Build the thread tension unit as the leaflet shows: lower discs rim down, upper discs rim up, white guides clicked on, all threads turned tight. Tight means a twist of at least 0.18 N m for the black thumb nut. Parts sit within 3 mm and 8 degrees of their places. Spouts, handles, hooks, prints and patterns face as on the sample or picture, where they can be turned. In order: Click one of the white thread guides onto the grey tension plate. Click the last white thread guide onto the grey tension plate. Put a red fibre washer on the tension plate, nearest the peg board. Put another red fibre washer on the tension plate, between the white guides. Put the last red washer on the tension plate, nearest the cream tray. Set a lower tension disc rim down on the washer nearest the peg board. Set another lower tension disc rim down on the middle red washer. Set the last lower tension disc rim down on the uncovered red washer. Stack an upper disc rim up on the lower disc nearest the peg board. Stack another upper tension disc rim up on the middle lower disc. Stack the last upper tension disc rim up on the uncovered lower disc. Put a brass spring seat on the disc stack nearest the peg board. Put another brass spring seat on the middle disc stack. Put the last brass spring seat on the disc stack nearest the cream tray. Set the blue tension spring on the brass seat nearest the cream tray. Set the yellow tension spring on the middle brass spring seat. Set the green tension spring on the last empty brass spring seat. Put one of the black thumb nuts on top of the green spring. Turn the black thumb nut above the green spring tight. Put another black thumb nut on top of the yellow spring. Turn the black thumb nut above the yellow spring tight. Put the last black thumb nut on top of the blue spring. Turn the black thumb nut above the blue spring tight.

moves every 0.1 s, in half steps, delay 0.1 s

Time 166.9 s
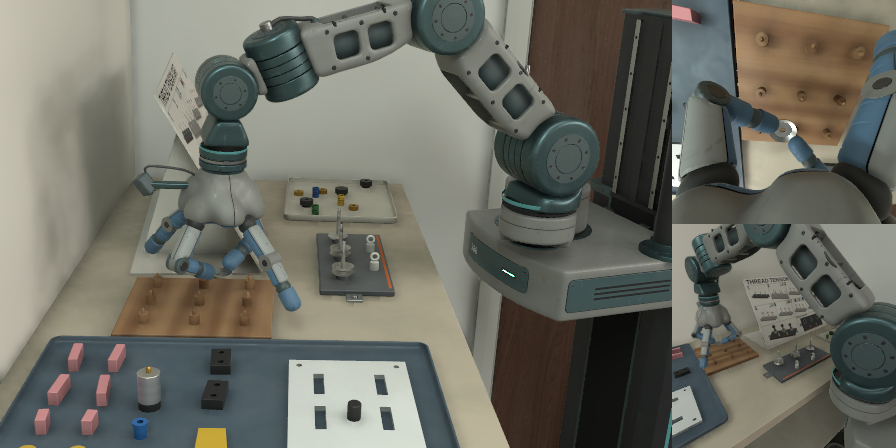C518 R469610520496600503558500581023t500479627i624500638m500521627r376500638e535523541

R554492479
R555492490
R554492498501498498500
R549492507e543484505
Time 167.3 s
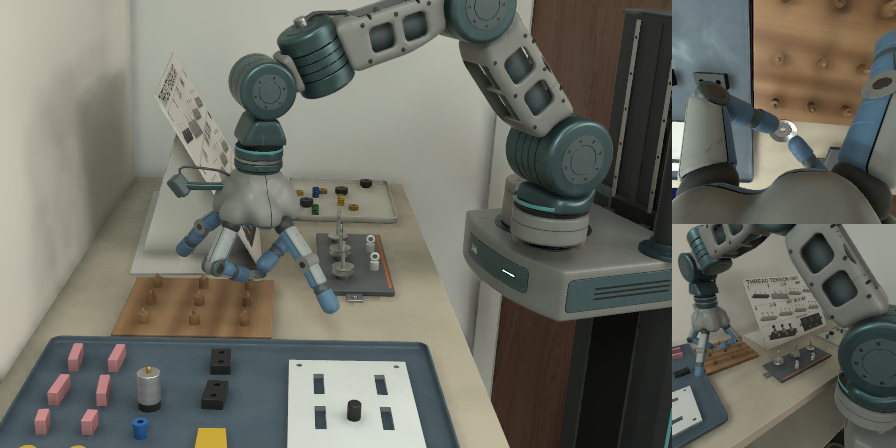C518 R481608516497600502558500582023t500479627i624500638m500521627r376500638e544518540

R546492514e544486507
R543492524
R540492531498498499500
R538494541
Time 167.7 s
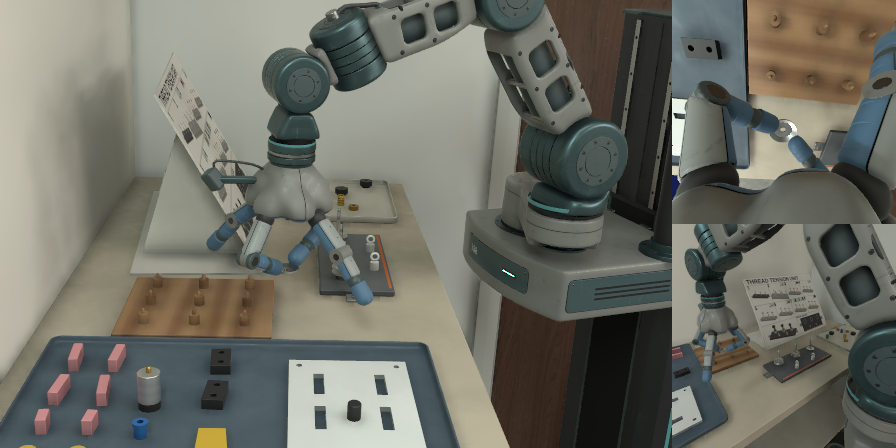C518 R490607519497600502557500582023t500479627i624500638m500521627r376500638e554515542

R538492549
R536492555501500498500
R535492563
R532490571501498498500
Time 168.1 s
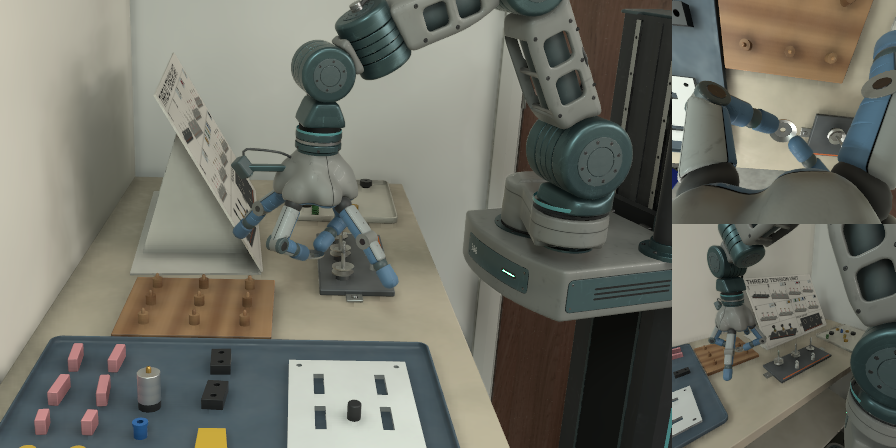C518 R498605530497600501557501582023t500479627i624500638m500521627r376500638e562510547

R528490576501498498500
R524492583
R520492586501500498500
R515490588501498498500
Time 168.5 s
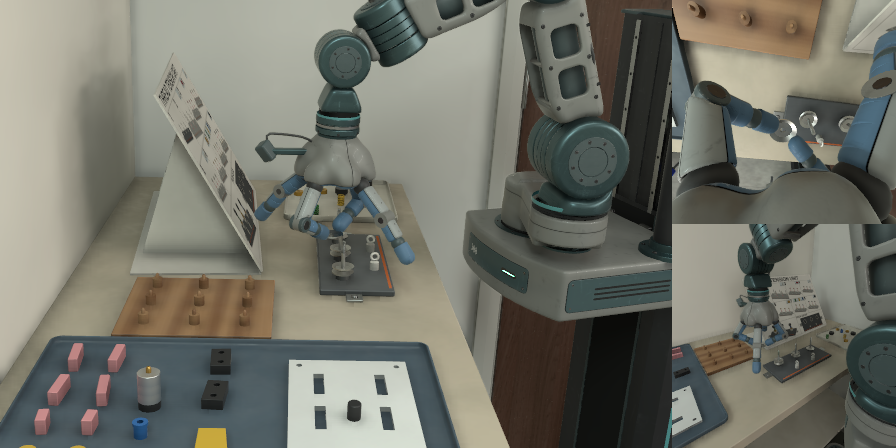C518 R504603547498600501556501583023t500479627i624500638m500521627r376500638e569506553

R512490591
R506492598499500497500
R504492601499500497500
R502492603
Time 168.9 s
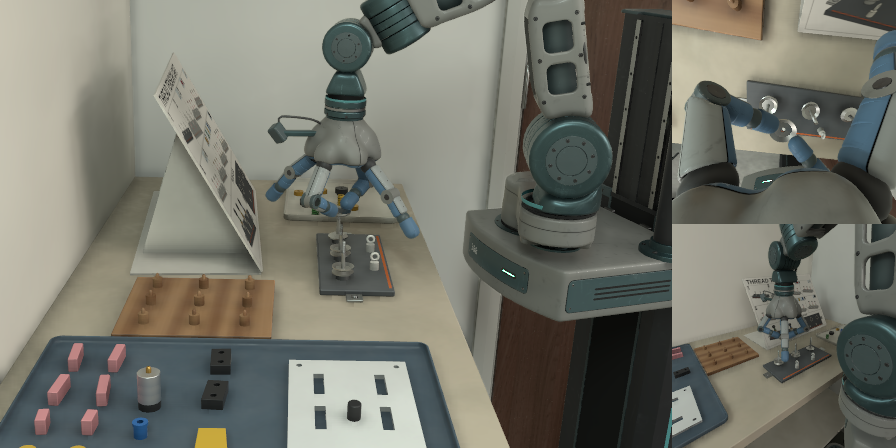C518 R506601567499600500555501584023t500479627i624500638m500521627r376500638e572504558

R501492598501498498500
R501496587
R499502574
R499510561
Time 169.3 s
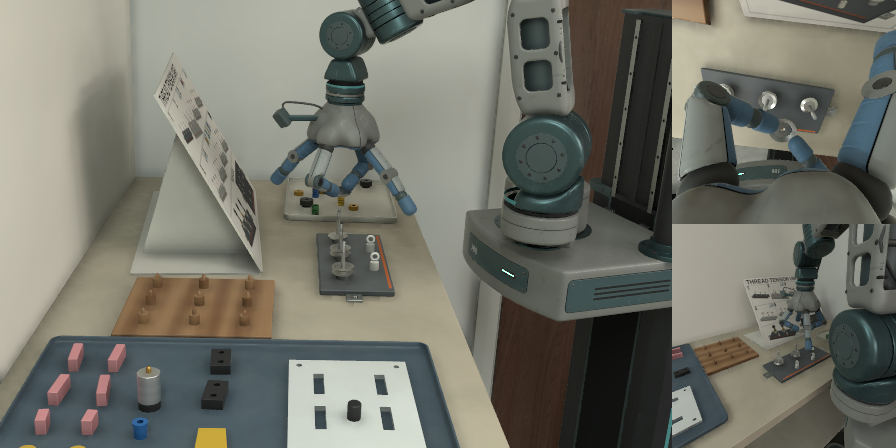C518 R507600587500600499554501584023t500479627i624500638m500521627r376500638e568504562

R501518551
R500526536
R501530522
R500526511e490510511
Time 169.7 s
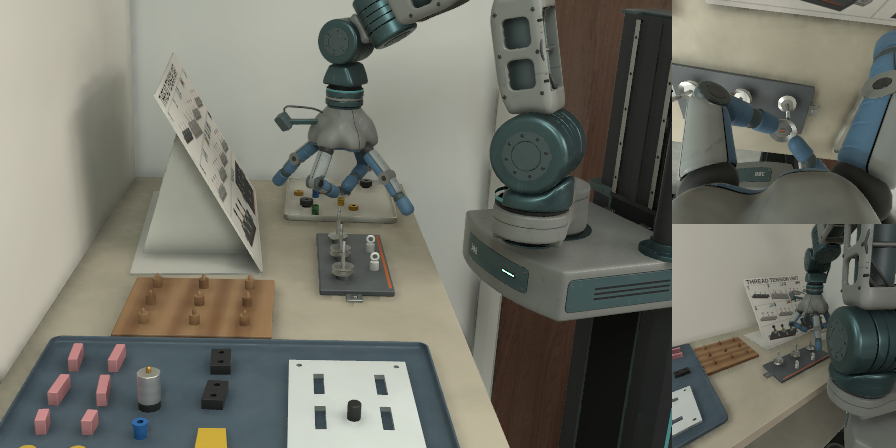C518 R507605597500600500554500584023t500479627i624500638m500521627r376500638e563505566

R501520504
R502510501
hold
hold
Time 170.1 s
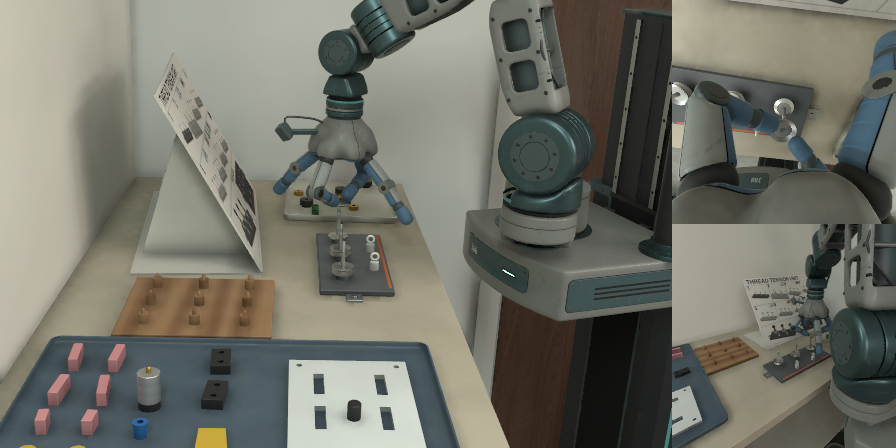C518 R507608598500600500554500584023t500479627i624500638m500521627r376500638e561506568

R500500500
hold
hold
hold
hold
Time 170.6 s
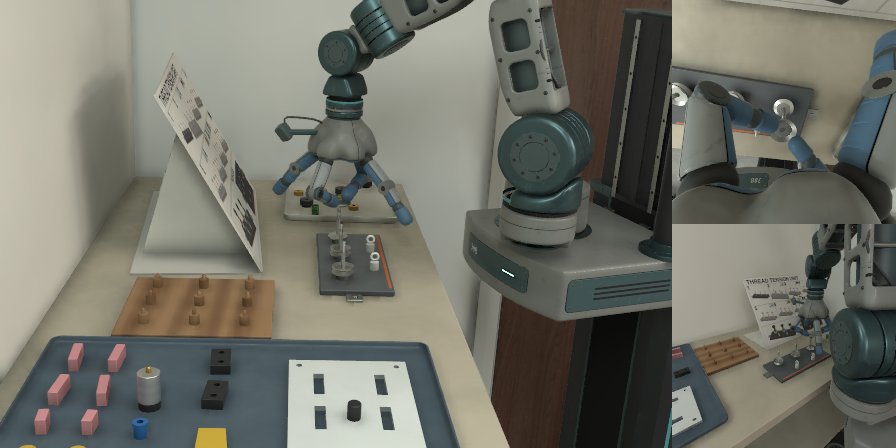C518 R507608598500600500554500584023t500479627i624500638m500521627r376500638e561506568

R498502499
R497506501
R497508501
R497506501
R500506500
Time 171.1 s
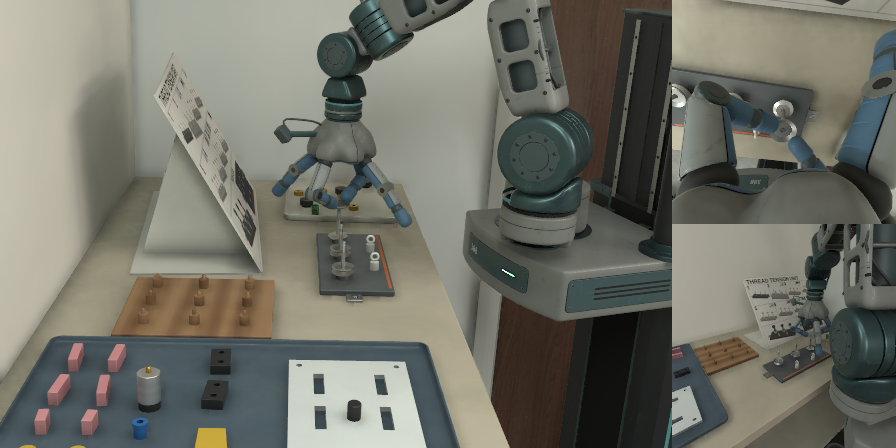C518 R507609598500600500554500584023t500479627i624500638m500521627r376500638e561506568

R500506500
R500510500
R500510500
R500512500
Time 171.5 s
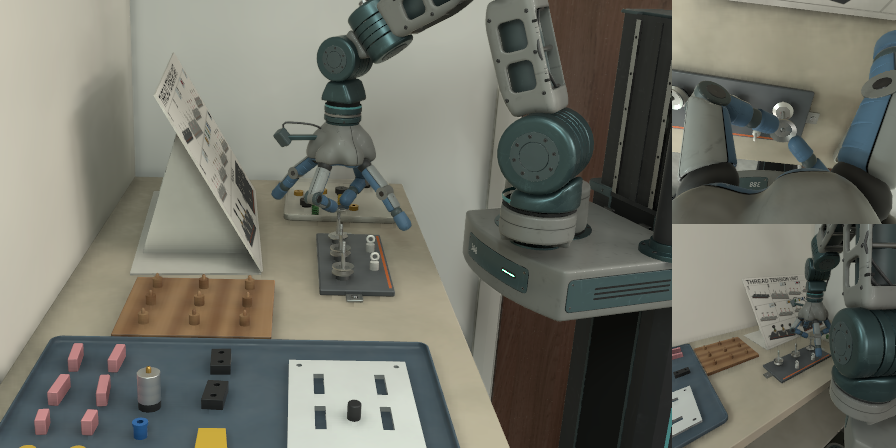C518 R506611598500600500554500584023t500479627i624500638m500521627r376500638e560507569

R500512500
R500510500
R500510500
R502510501
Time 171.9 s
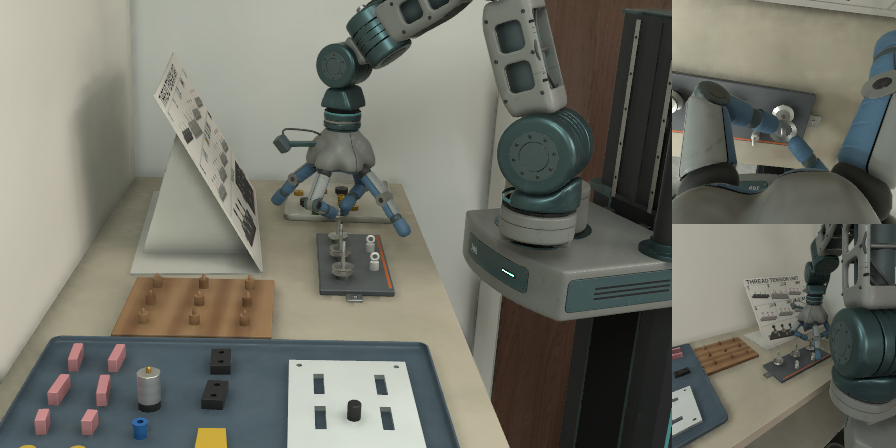C518 R506613598500600500554500584023t500479627i624500638m500521627r376500638e559507569

R500508500
R500508500
R500510500
R500512500
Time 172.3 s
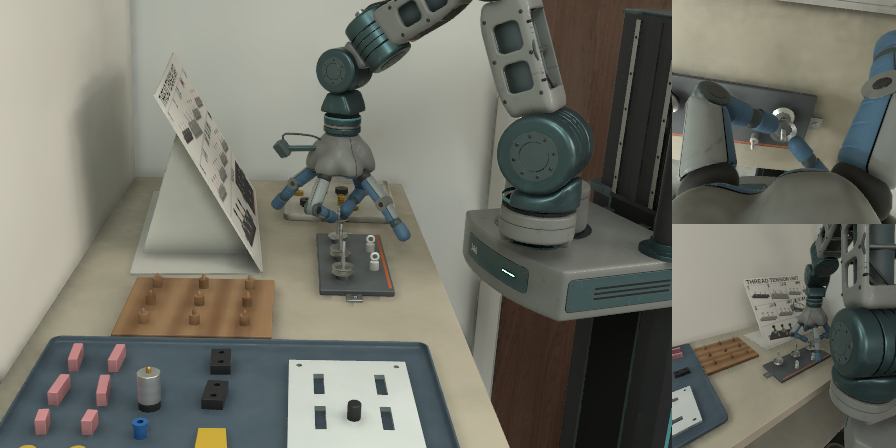C518 R506615598500600500554500584023t500479627i624500638m500521627r376500638e558508570

R500512500
R500510500
R500510500
R500510500
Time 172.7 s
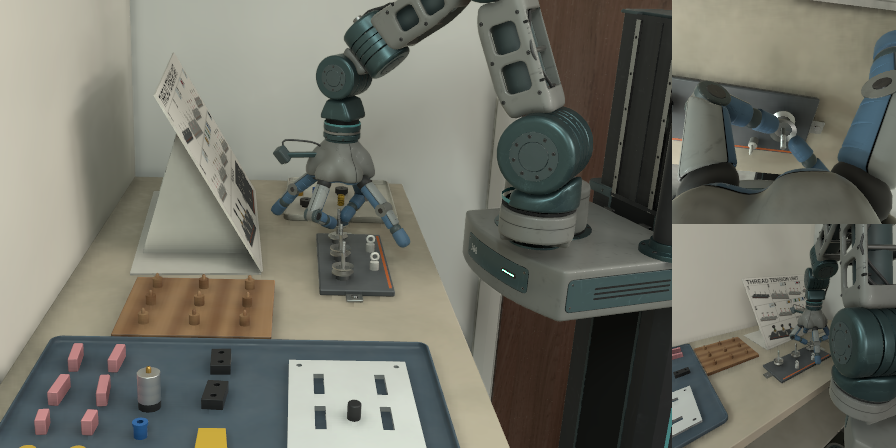C518 R506618598500600500554500584023t500479627i624500638m500521627r376500638e556508570

R500512500
R500510500
R500506500
R500504500
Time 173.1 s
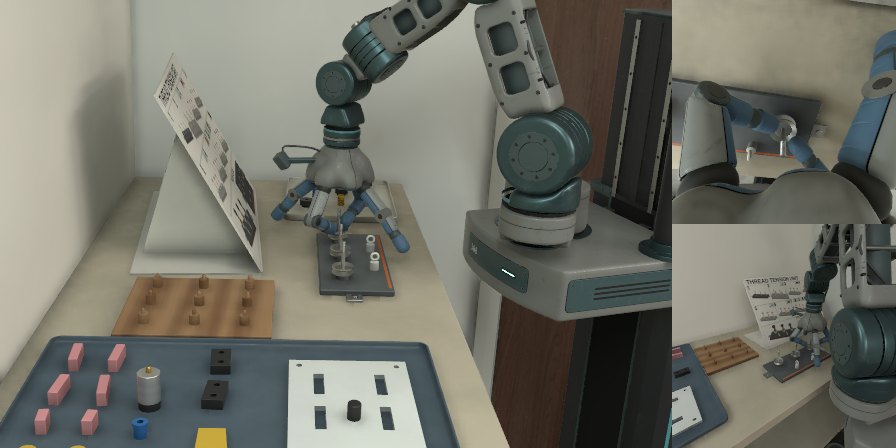C518 R506620598500600500554500584023t500479627i624500638m500521627r376500638e555509571

hold
hold
hold
Rt500502499i501500499m500497498
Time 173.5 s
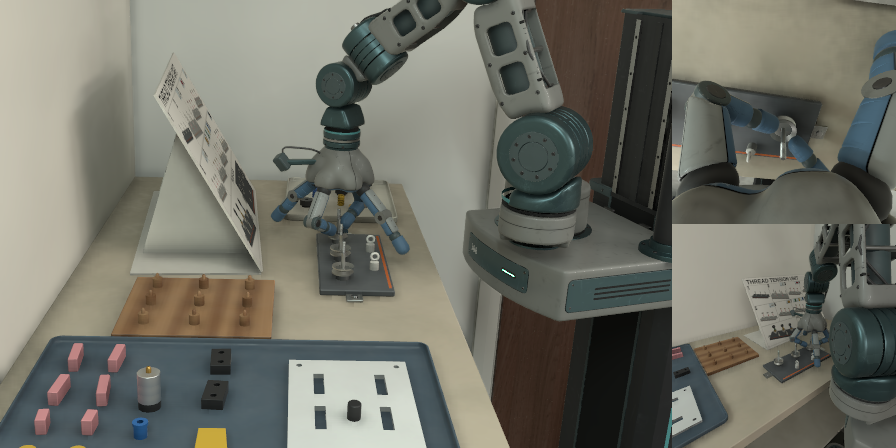C518 R506620598500600500554500584023t500479627i624500638m500521627r376500638e555509571

R502500501t500501500i501500500m500499500
R500498500t500498500i501500500m500502500
R500498500t500496500i499500500m500504500
R500496500t500495500i500500499m500505500
R500494500i499500500
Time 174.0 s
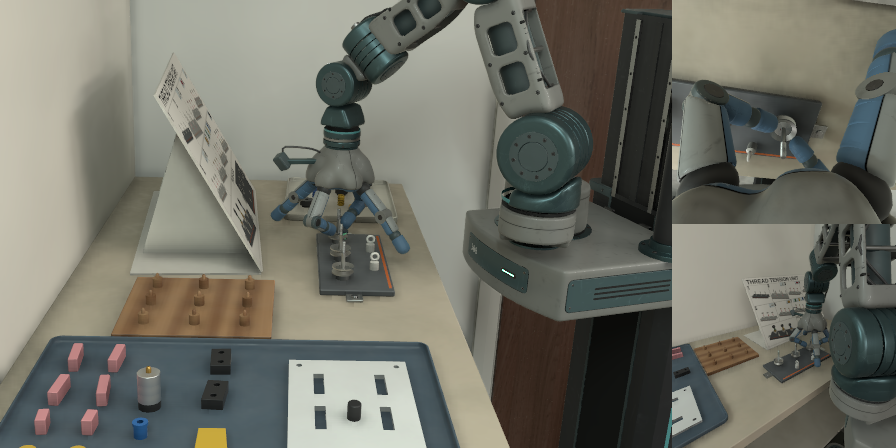C518 R506620598500600500554500584027t500477627i624500638m500523627r376500638e555509571

R500482500
R499468502i500500501
R499458502i499500501
R500456506i500500501
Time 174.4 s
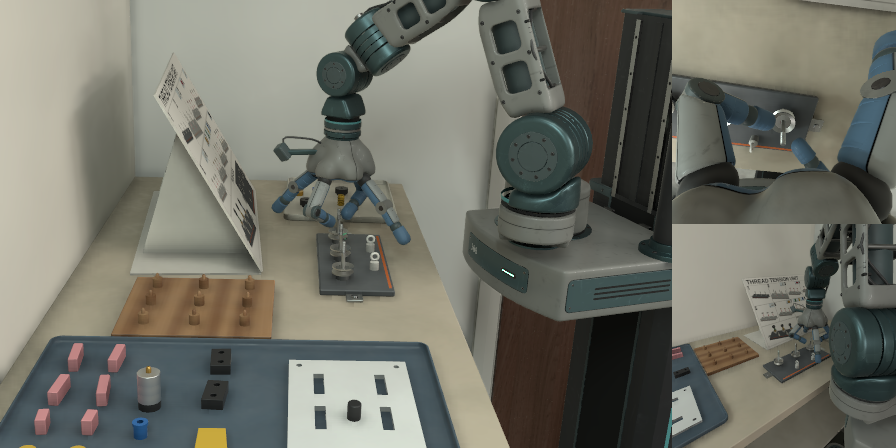C518 R507615598500600500554500584033t500474628i624500638m500526628r376500638e557508570

R503466520i501500499
R507478541
R509490563501498498500
R510498580500494500500
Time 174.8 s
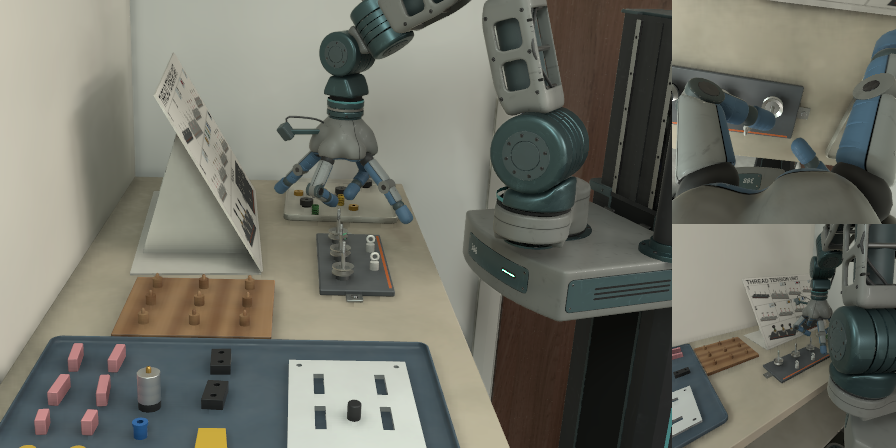C518 R507609604500600500554500584033t500474628i624500638m500526628r376500638e560506570

R513506596500492500500
R515510607502492501500
R517512612502492501500e473518558
R518512610502492501500
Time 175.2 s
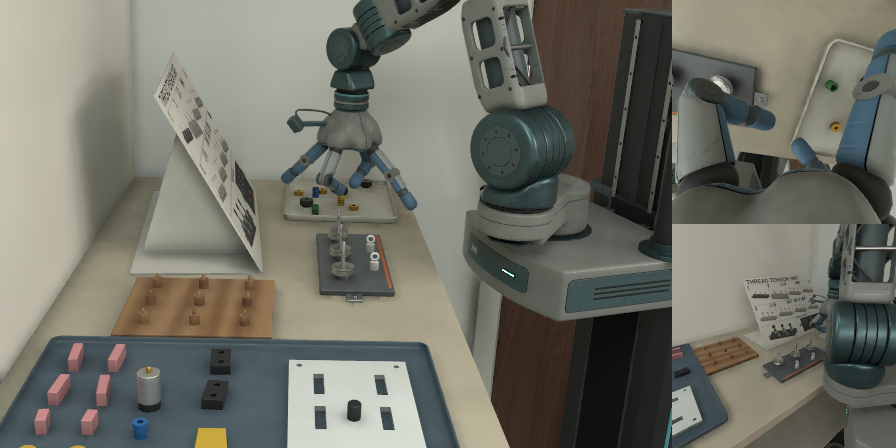C518 R510610625499600500549500587033t500474628i625500638m500526628r376500638e554507578

R515510601502492501500
R510508586502494501500
R508506560
R506504538
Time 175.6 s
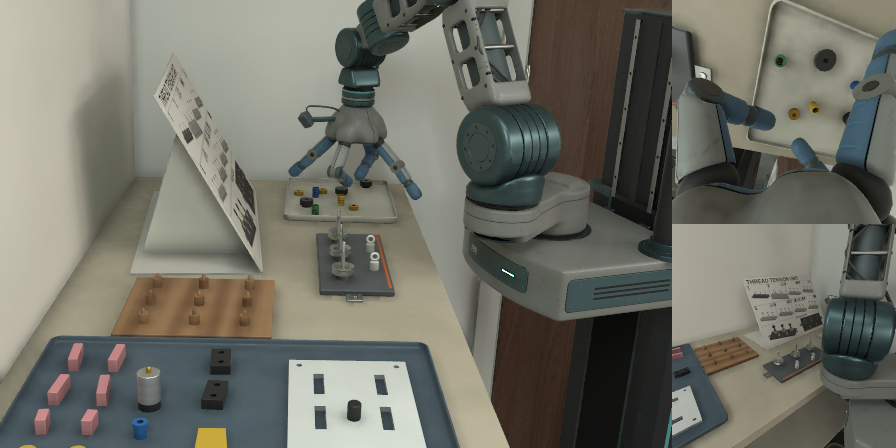C518 R513612645499600500544500590033t500474628i625500638m500526628r376500638e549511591

R502502518
hold
hold
hold
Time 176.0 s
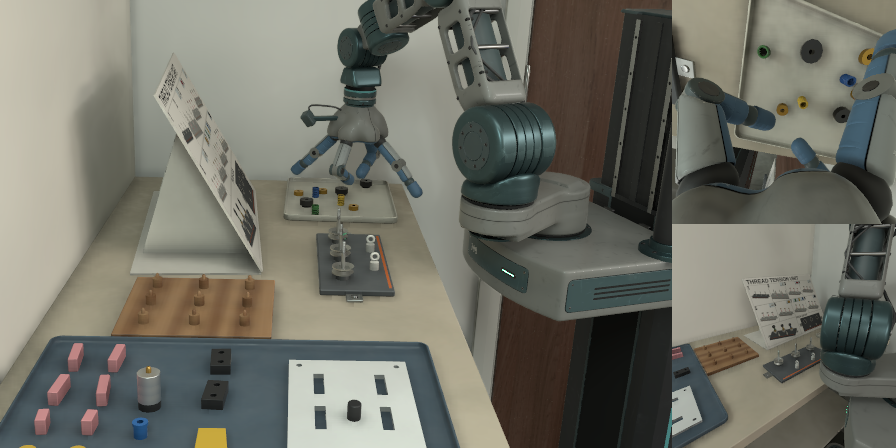C518 R514613649499600501544500590033t500474628i625500638m500526628r376500638e547512594

hold
R501514498
R501528496
R501542498
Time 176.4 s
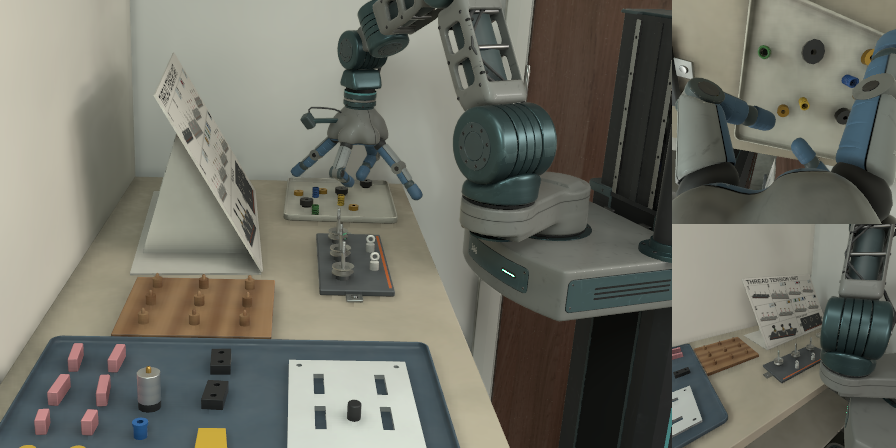C518 R514614648499600501544500590033t500474628i625500638m500526628r376500638e547513594

R500548500
R500540500
R501526498
R501516498
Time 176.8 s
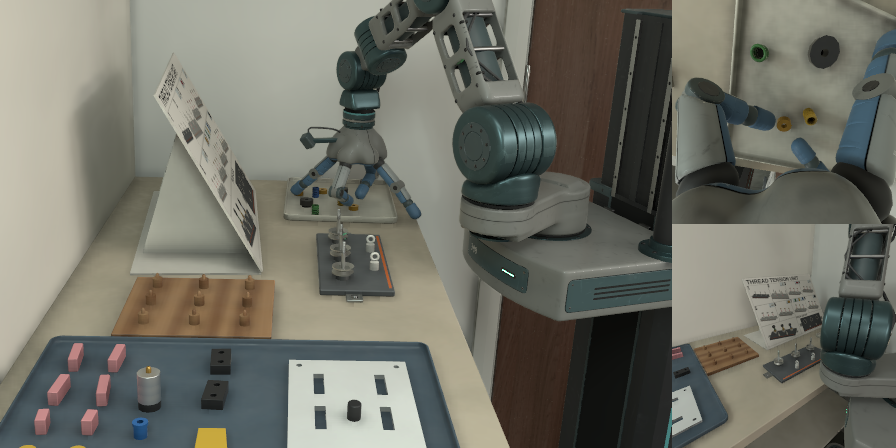C518 R514623648499600501544500590033t500474628i625500638m500526628r376500638e545515598

R500512500
Ri501500499
Rr501500502
hold
hold
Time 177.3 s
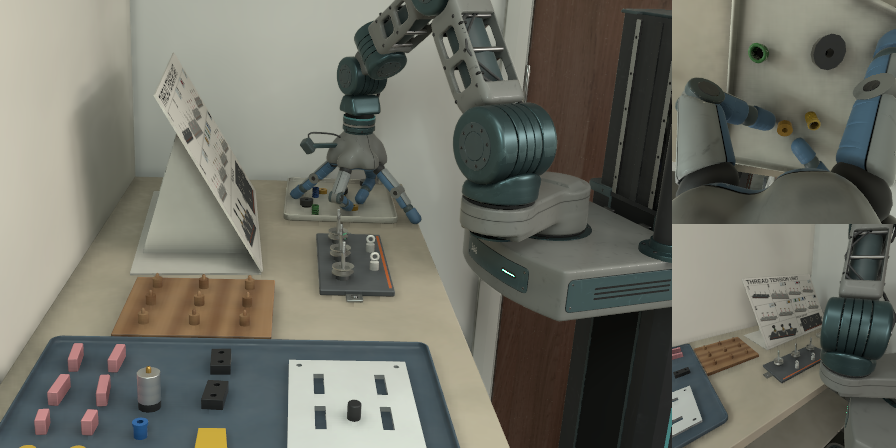C518 R514625648499600501544499590033t500474628i625500637m500526628r376500638e545516599

Rr501500501
Rr499500499
R500502500499500502500r501500500
Ri499500501r501500500
Rr501500500
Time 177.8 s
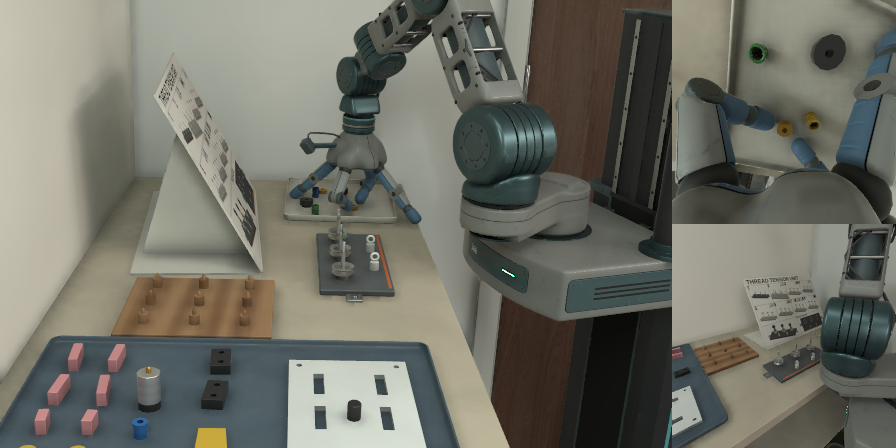C518 R514625648499600501544500590033t500474628i626500636m500526628r375500637e545516599

Rt500505500i498500502m500495500r501500501
hold
R497502501t500505500m500495500
Rt500505500i499500501m500495500r501500501
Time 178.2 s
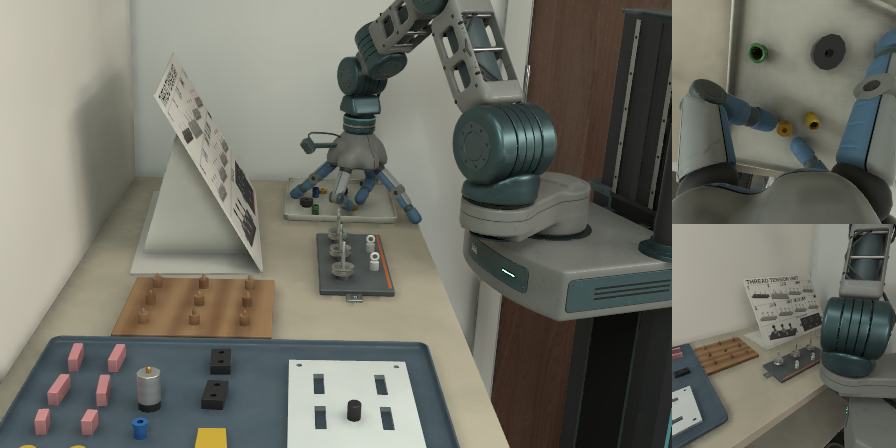C518 R514625648498600501544500590027t500477628i625500637m500523628r375500637e545516599

Rt500505500m500495500
Rt500505500m500495500
Rt500505500m500495500
Rt500505500m500495500
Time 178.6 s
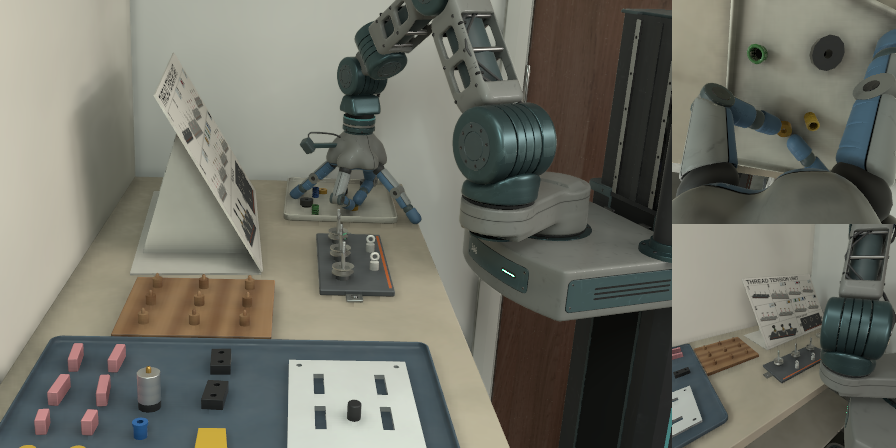C518 R514625648498600501544500590015t500483628i625500637m500518628r375500636e545516599

Rt500505500m500495500
R500502500t500500499i499500501m500499499
Rt500501497i497500503m500497496r503500503
Ri495500504r504500504
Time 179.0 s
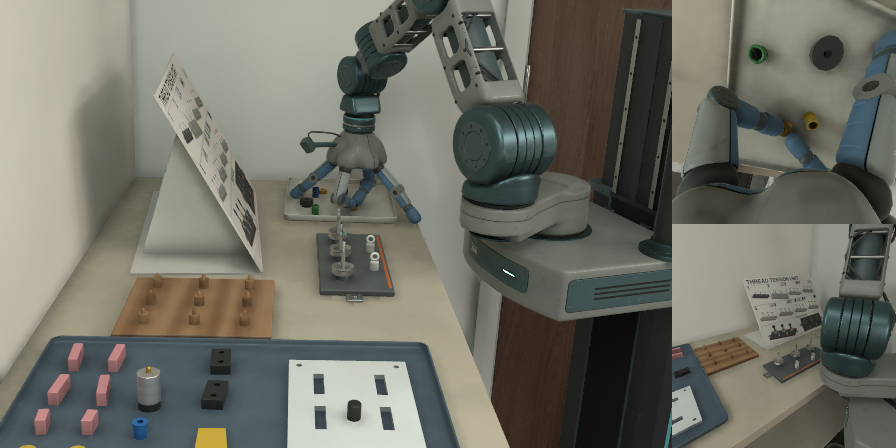C518 R514625648498600501544500590010t500486629i625500638m500515629r375500637e545516599

Rt500503498i494500505m500496497r505500505
Ri493500506r507500506
hold
Rt500504497m500494496
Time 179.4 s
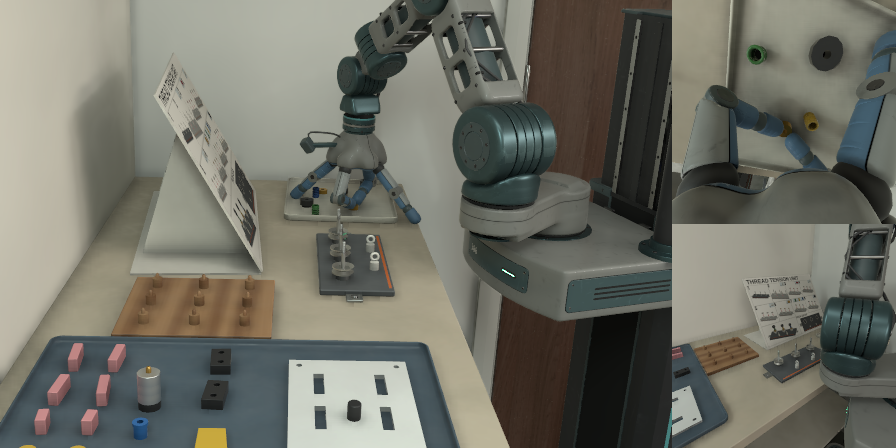C518 R514625648498600501544500590010t500486627i624500638m500515627r375500638e545516599

hold
Ri493500506m500493495r507500506
Rt500504497m500492494
Ri502500498m500492493r498500498
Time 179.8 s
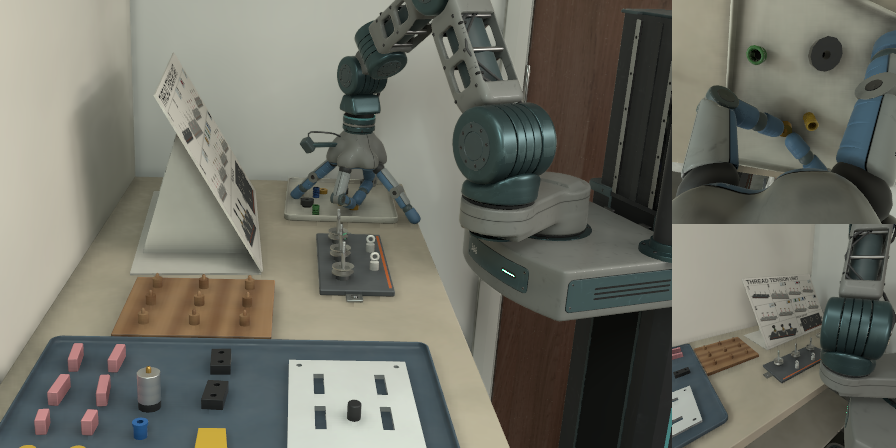C518 R514625648498600501544500590010t500486628i623500639m500515628r376500638e545516599

Ri504500496r496500496
Ri505500495r495500496
Ri503500497m500493494
Ri501500500m500494495r499500500
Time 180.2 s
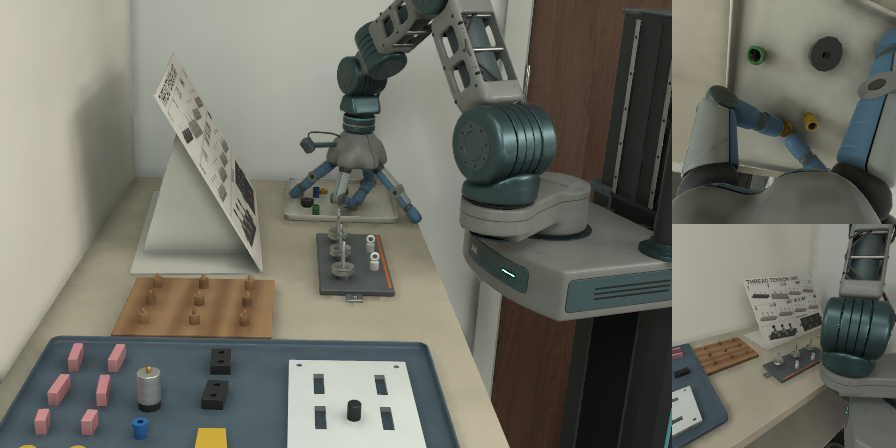C518 R514625648498600501544500590010t500486628i626500636m500515628r373500635e545516599

Ri499500502r501500501
Rr501500501
hold
hold
hold
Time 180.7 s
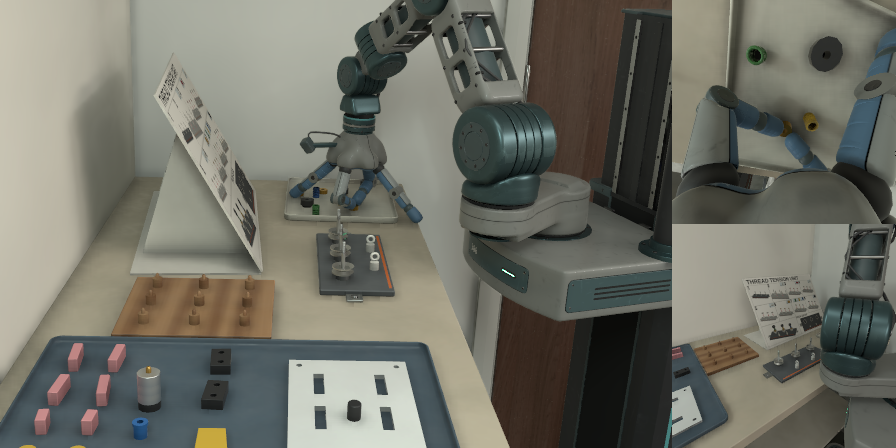C518 R514625648498600501544500590010t500486628i626500636m500515628r373500635e545516599

R500496500
R501486498
R499472496
R499464491500498500500
R499462485500496500500
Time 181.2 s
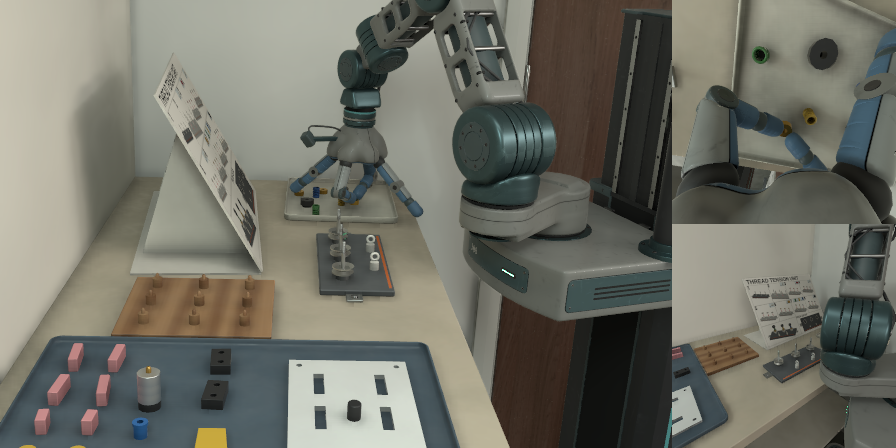C518 R514621648498600501544500590010t500486628i626500636m500515628r373500635e546515597

R498462476500494500500
R498466465500490500500
R497472454500484500500
R498478446499476497500
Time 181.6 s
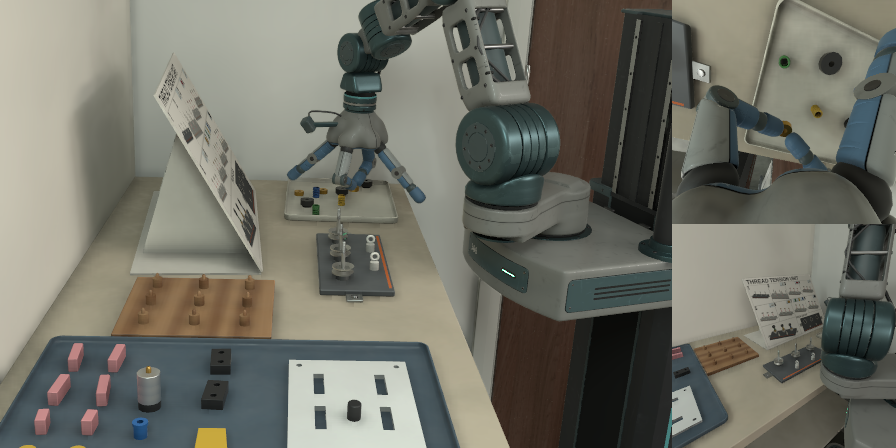C518 R513613642498600501539500592010t500486628i626500636m500515628r373500635e549511591

R497482437499468497500
R495486424498460499500e532492452
R496488411500454500500
R496488403500450500500
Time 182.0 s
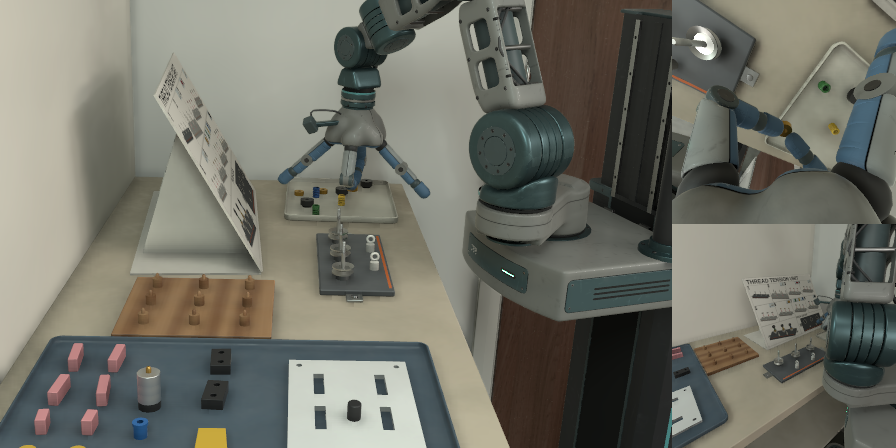C518 R512610629499600500518500598010t500486628i626500636m500515628r373500635e554509581

R494488398499448497500
R493488395499446497500
R495486394498446499500
R495486394498446499500
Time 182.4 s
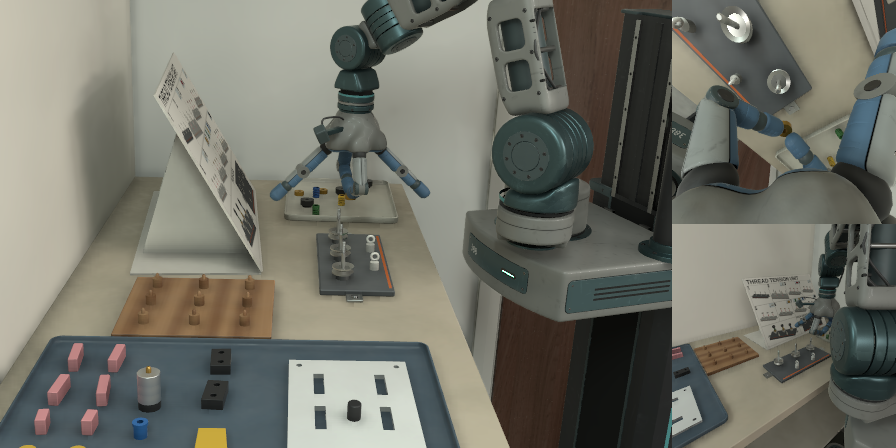C518 R511607605499600500475499597010t500486628i626500636m500515628r373500635e562506570

R493488395500446500500
R493488395501446498500
R495488396499448497500
R494490402498452499500
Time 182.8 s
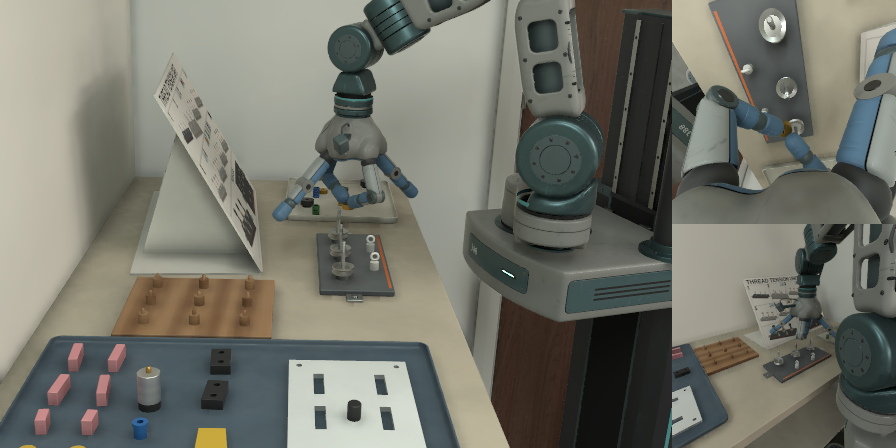C518 R510604582500600501439500579010t500486628i626500636m500515628r373500635e570505562

R494492409498456499500
R496498422500468500500
R497504437500480500500
R497512454497490501500
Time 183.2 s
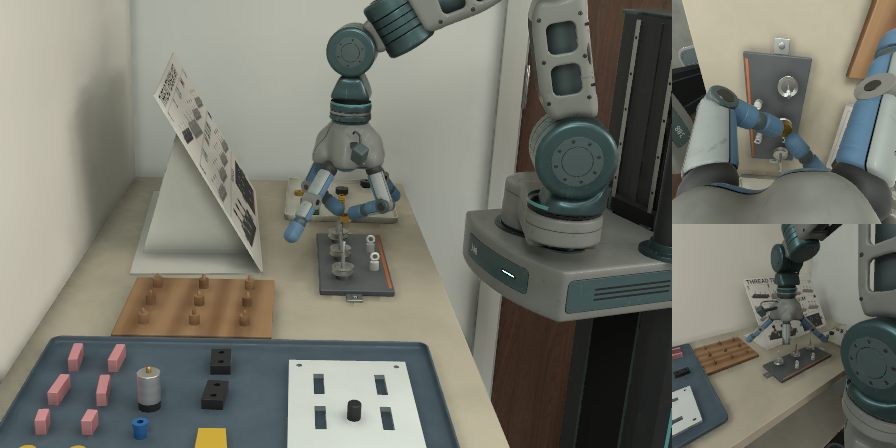C518 R509603564500600501419500559010t500486628i626500636m500515628r373500635e573505558

R499516468497496501500
R500520483
R500518494500500500500
hold
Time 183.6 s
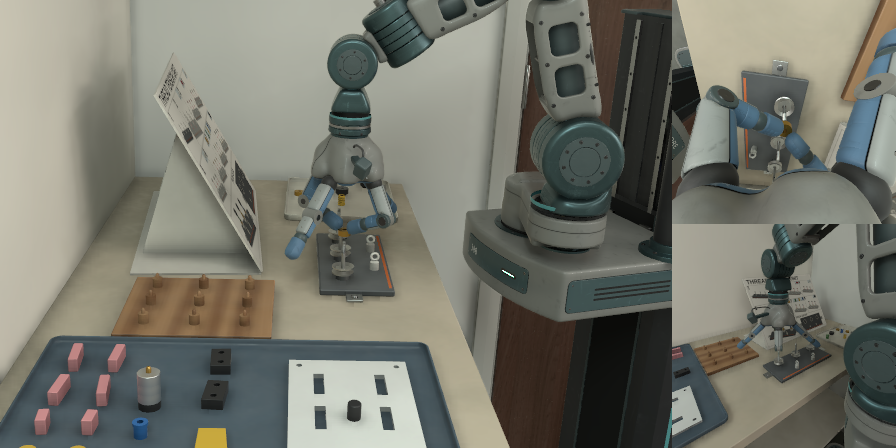C518 R509607558500600500417500556010t500486628i626500636m500515628r373500635e572505557

hold
hold
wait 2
R500502500
R500504500
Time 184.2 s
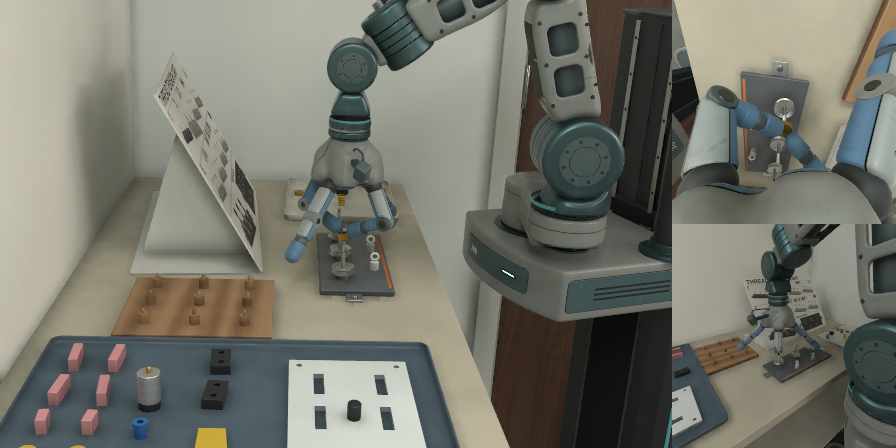C518 R509607558500600500417500556010t500486628i626500636m500515628r373500635e571506557

R500506500
R500508500
R500508500
R500506500
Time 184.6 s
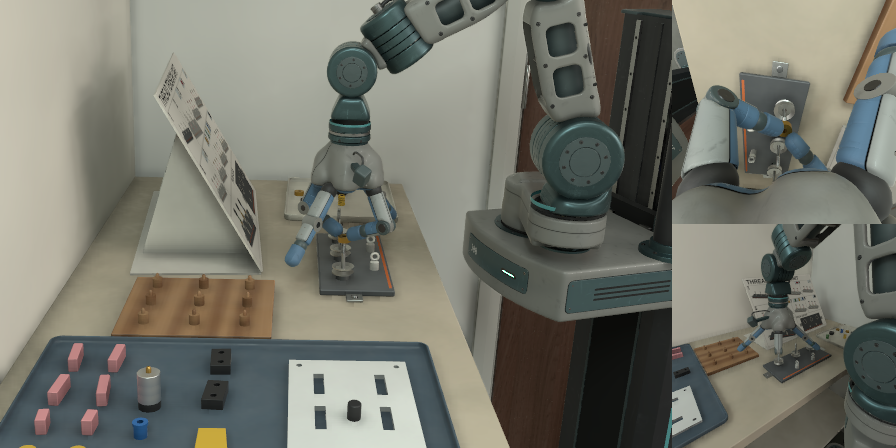C518 R509609558500600500417500556010t500486628i626500636m500515628r373500635e571506557

R500506500
R500510500
R500512500
R500512500
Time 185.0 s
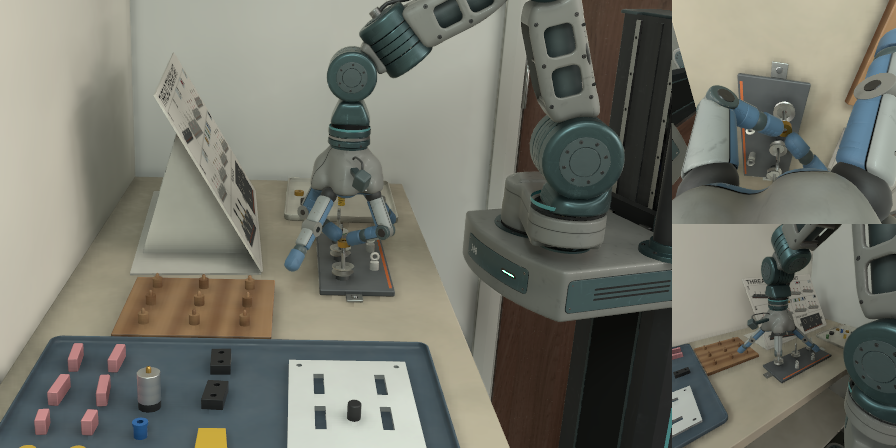C518 R509611558500600500417500556010t500486628i626500636m500515628r373500635e570506557

R500510500
R500510500
R500510500
R500508500
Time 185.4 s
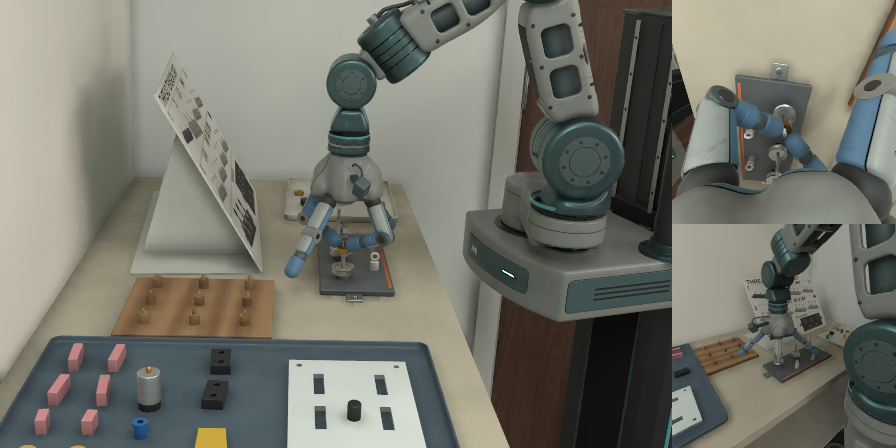C518 R509613558500600500417500556010t500486628i626500636m500515628r373500635e568507557

R500508500
R500510500
R499510502
R499510502e498508499
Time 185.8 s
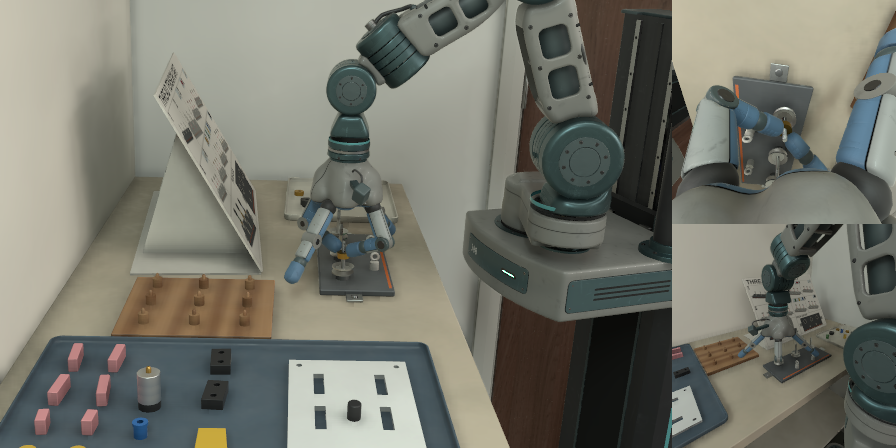C518 R509615558500600500417500556010t500486628i626500636m500515628r373500635e567507557

R500512500
R502512501
R500510500
R500510500
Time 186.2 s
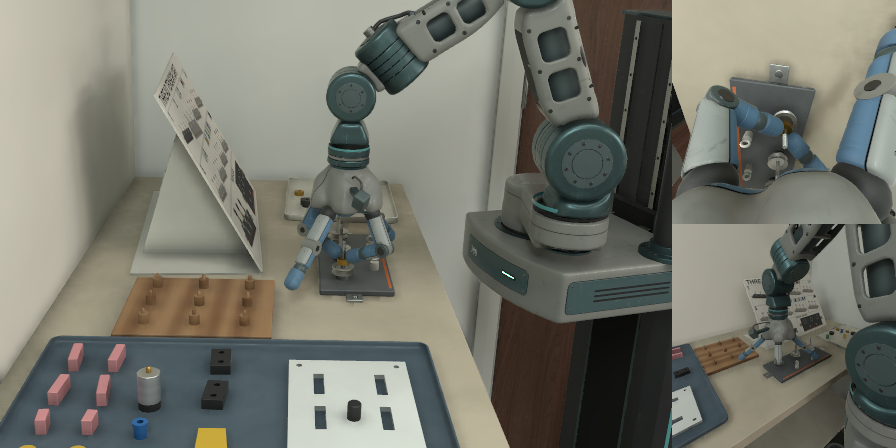C518 R509618558500600500417500556010t500486628i626500636m500515628r373500635e566508557

R500510500
hold
R499502502
hold
